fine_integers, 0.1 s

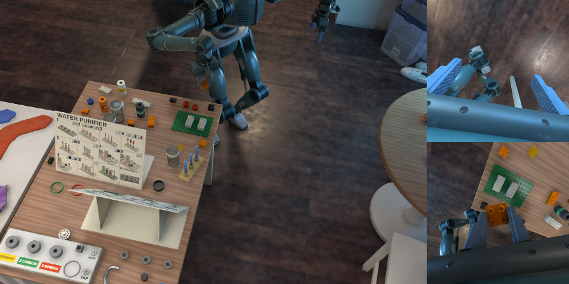R 358 -475 322, 2 0 -100, -21 -98 0, 31. L 347 277 242, 0 0 -100, 83 -56 0, 110. Base. Camera 1324 -1220 1567, -45 38 -81, 61 79 4
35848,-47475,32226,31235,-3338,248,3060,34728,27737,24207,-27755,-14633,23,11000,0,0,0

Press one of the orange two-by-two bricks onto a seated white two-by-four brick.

35635,-47346,28556,30714,-4773,747,20,34722,27734,24210,-27754,-14634,20,11000,15,-4,-1
